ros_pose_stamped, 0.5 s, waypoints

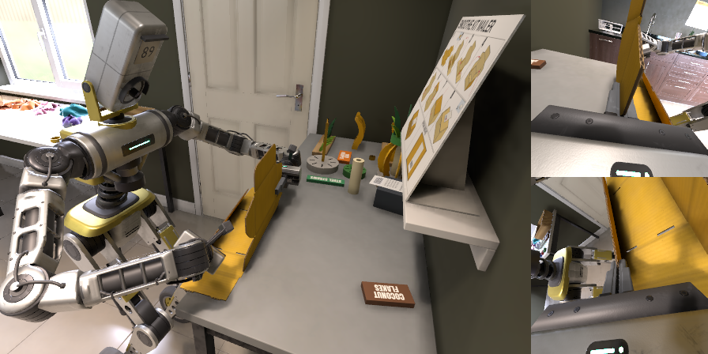R 388 -81 868, -41 71 -57, 87 12 -48, 2. L 467 182 927, 13 -99 -9, -99 -13 -3, 3. Base. Camera 795 -565 1407, -39 79 -47, 89 45 2
right_pose: {position: {x: 0.3884, y: -0.0812, z: 0.8677}, orientation: {x: -0.658, y: -0.594, z: -0.097, w: 0.453}}
right_gripper: {position: 0.0022}
left_pose: {position: {x: 0.4668, y: 0.1823, z: 0.9275}, orientation: {x: 0.549, y: -0.496, z: 0.512, w: 0.437}}
left_gripper: {position: 0.0026}
base: {forward: 0.0000, left: 0.0000, turn_left: 0.000}

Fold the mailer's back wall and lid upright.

right_pose: {position: {x: 0.3982, y: -0.0781, z: 0.8578}, orientation: {x: -0.674, y: -0.541, z: -0.033, w: 0.503}}
right_gripper: {position: 0.0003}
left_pose: {position: {x: 0.4115, y: 0.1754, z: 0.9090}, orientation: {x: 0.402, y: -0.615, z: 0.622, w: 0.273}}
left_gripper: {position: 0.0000}
base: {forward: -0.0001, left: 0.0000, turn_left: 0.000}
